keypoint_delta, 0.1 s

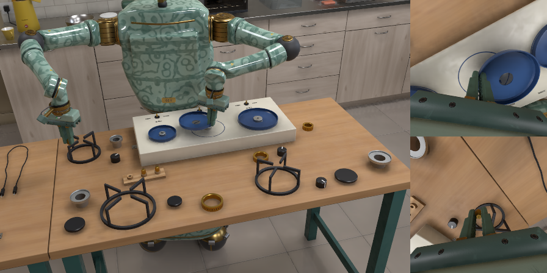R -522 814 1301, 0 100 1, -97 -1 26, 13. L -7 842 1444, -11 99 4, -90 -12 43, 4. Base. Camera 947, -2 53 85, 100 4 0

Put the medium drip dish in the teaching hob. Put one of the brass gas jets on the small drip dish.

R500500500488500503512500497 L501500500502500500494500503 B500500500
